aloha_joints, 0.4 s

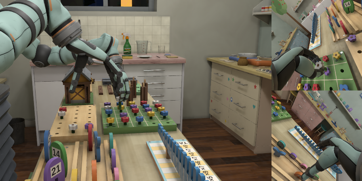R joints 43 54 -35 134 79 -121 106, 430 -183 198, 0 0 -100, 100 0 0, 81, tips 13 -10 103, 18 89 104, 3 90 105. L joints 37 38 -24 91 89 -85 -5, 518 174 85, -1 0 -100, -50 86 1, 20, tips 12 -24 104, 20 -57 106, 5 -57 105. Torso joints 265. Base. Camera 424 -813 334, 15 96 -22, 99 -15 0
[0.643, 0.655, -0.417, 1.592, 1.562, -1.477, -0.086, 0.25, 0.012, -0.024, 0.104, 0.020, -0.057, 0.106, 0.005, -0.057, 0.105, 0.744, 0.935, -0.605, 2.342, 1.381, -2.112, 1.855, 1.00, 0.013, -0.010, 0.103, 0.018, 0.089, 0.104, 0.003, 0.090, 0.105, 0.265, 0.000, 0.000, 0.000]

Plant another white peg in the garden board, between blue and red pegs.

[0.775, 0.542, -0.418, 1.250, 1.507, -1.376, -0.271, 0.06, 0.013, -0.034, 0.101, 0.019, -0.051, 0.104, 0.005, -0.051, 0.103, 0.744, 0.936, -0.604, 2.345, 1.383, -2.113, 1.857, 1.00, 0.013, -0.010, 0.103, 0.018, 0.089, 0.104, 0.003, 0.090, 0.105, 0.265, 0.000, 0.000, 0.000]
